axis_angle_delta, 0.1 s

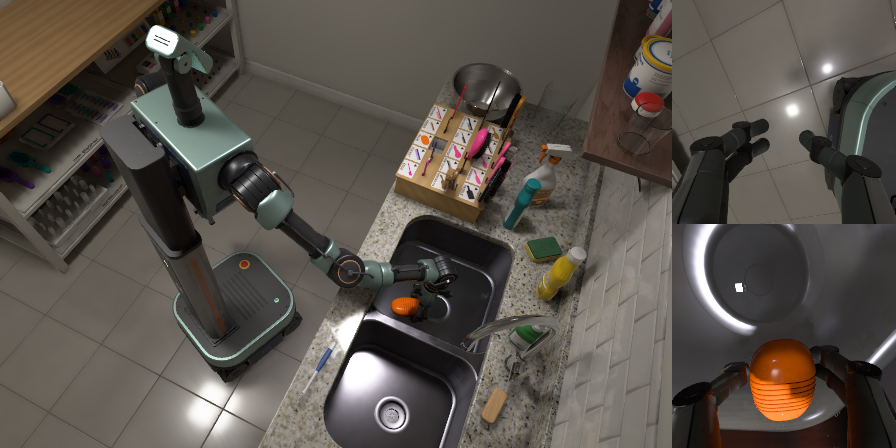R 362 -633 724, -23 6 -97, -66 -74 11, 54, tips 0 -39 146, 12 28 147, -12 36 147. L 132 352 386, 7 13 -99, -2 -99 -14, 32, tips 0 25 145, 12 -24 147, -12 -23 146. Base. Camera -299 -886 2193, 39 38 -84, 74 -67 4

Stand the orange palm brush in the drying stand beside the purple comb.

right gripper: 5.2; thumb: 0.0 0.0 0.0; index: 0.0 -0.5 0.0; middle: 0.0 0.1 0.0
left position: 0.0 0.0 0.0; rotation: -0.79 -0.62 0.02 0.1; gripper: 3.2; thumb: 0.0 0.0 0.0; index: 0.0 0.1 0.0; middle: 0.0 -0.1 0.0
base: 0.0 0.0 0.0
